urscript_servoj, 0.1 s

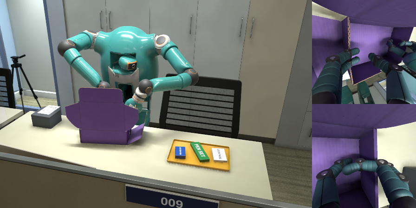R joints 109 28 -112 86 -108 70 -11, 550 -98 49, 36 -34 -87, 8 -91 40, 27, tips 0 -36 142, 12 -24 98, -12 41 146. L joints 64 51 -49 95 -97 68 -37, 517 98 85, 9 -48 -87, 6 -87 49, 20, tips 0 19 146, 12 -18 147, -12 -18 147. Torso joints 452. Base. Camera 1747 441 762, -90 -13 -41, -15 99 2
servoj([1.8968, 0.4973, -1.9616, 1.4977, -1.8791, 1.2263, -0.1837]) # right
rq_move(200) # right
set_thumb([0.000, -0.036, 0.142]) # right
set_index([0.012, -0.024, 0.098]) # right
set_middle([-0.012, 0.041, 0.146]) # right
servoj([1.1250, 0.8874, -0.8492, 1.6607, -1.7001, 1.1838, -0.6438]) # left
rq_move(214) # left
set_thumb([0.000, 0.019, 0.146]) # left
set_index([0.012, -0.018, 0.147]) # left
set_middle([-0.012, -0.018, 0.147]) # left
set_torso([0.452])
set_base([0.000, 0.000, 0.0000])

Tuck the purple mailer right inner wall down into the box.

servoj([1.8770, 0.5049, -1.9676, 1.4871, -1.8811, 1.2012, -0.1949]) # right
rq_move(207) # right
set_thumb([0.000, -0.034, 0.142]) # right
set_index([0.012, -0.025, 0.097]) # right
servoj([1.1179, 0.8805, -0.8506, 1.6478, -1.6957, 1.1770, -0.6541]) # left
rq_move(202) # left
set_index([0.012, -0.025, 0.149]) # left
set_middle([-0.012, -0.023, 0.148]) # left
set_torso([0.450])
set_base([0.000, 0.000, -0.0001])
